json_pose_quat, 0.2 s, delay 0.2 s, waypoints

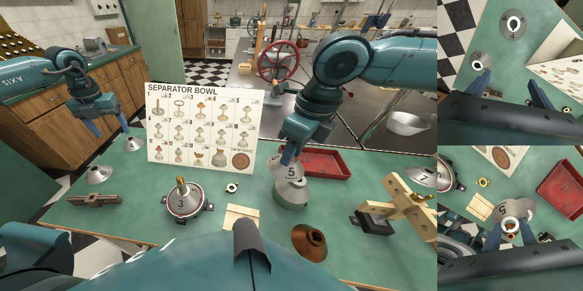R 379 -122 1087, 0 -1 -100, 76 -65 1, 37. L 447 422 1042, 1 -2 -100, 35 -94 2, 80. Base. Camera 110 13 1356, 71 11 -69, 15 -99 0
{"right": {"position": [0.379, -0.122, 1.087], "rotation": [0.005, 0.909, 0.417, -0.002], "gripper": 0.037}, "left": {"position": [0.447, 0.422, 1.042], "rotation": [0.011, 0.984, 0.176, 0.001], "gripper": 0.080}, "base": [0.000, 0.000, 0.000]}

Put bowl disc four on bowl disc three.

{"right": {"position": [0.356, -0.085, 1.090], "rotation": [-0.001, 0.934, 0.356, -0.003], "gripper": 0.027}, "left": {"position": [0.529, 0.467, 1.012], "rotation": [0.006, 0.968, 0.252, 0.002]}}
